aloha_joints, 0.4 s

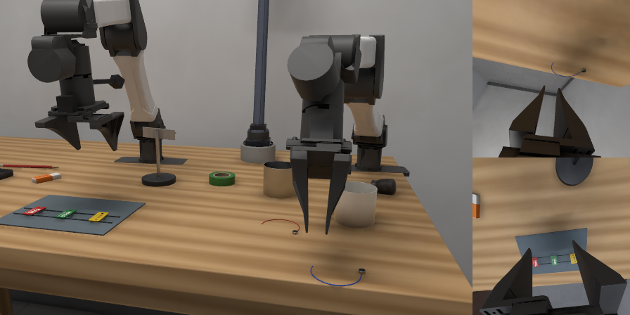R joints 1 30 69 86 90 2, 399 -294 115, -8 1 -100, 2 100 0, 75. L joints 18 60 32 54 98 11, 634 132 64, 58 -4 -82, 7 100 0, 23. Camera 1173 92 281, -97 -13 -23, -13 99 0
[0.311, 1.045, 0.559, 0.935, 1.712, 0.200, 0.31, 0.011, 0.525, 1.202, 1.499, 1.564, 0.032, 1.00]

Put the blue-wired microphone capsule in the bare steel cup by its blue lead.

[0.311, 1.070, 0.609, 0.833, 1.714, 0.200, 0.31, 0.011, 0.525, 1.202, 1.499, 1.564, 0.032, 1.00]
